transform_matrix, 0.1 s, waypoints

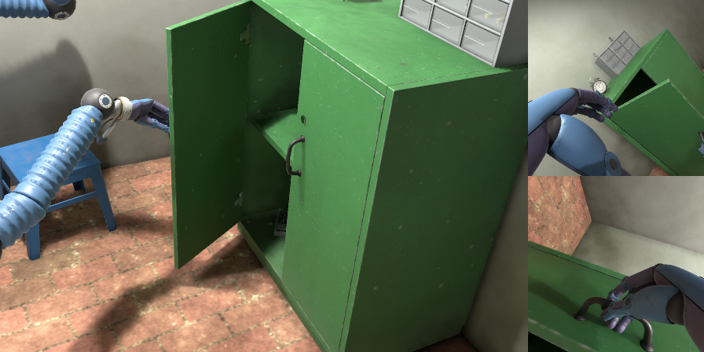R 876 -109 548, 81 -28 -52, 34 94 3, 0, tips 17 47 144, 24 58 144, 5 41 140, -10 44 138. L 716 48 957, 40 -12 -91, -86 28 -42, 116, tips 15 27 139, 23 -111 142, 6 -111 142, -11 -112 137. Camera 722 -1622 1395, 23 80 -55, 97 -24 5
right matrix: -0.485 0.340 0.806 0.876 0.199 0.940 -0.277 -0.109 -0.852 0.026 -0.523 0.548; gripper: 0.000; thumb: 0.017 0.047 0.144; index: 0.024 0.058 0.144; middle: 0.005 0.041 0.140; ring: -0.010 0.044 0.138
left matrix: -0.305 -0.864 0.401 0.716 -0.952 0.278 -0.125 0.048 -0.004 -0.420 -0.908 0.957; gripper: 0.116; thumb: 0.015 0.027 0.139; index: 0.023 -0.111 0.142; middle: 0.006 -0.111 0.142; ring: -0.011 -0.112 0.137

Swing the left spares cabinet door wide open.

right matrix: -0.493 0.333 0.804 0.860 0.189 0.943 -0.275 -0.079 -0.849 0.016 -0.528 0.547; thumb: 0.015 0.073 0.136; index: 0.019 0.035 0.134; middle: 0.005 0.035 0.137
left matrix: -0.304 -0.864 0.401 0.716 -0.953 0.278 -0.124 0.048 -0.004 -0.420 -0.908 0.957
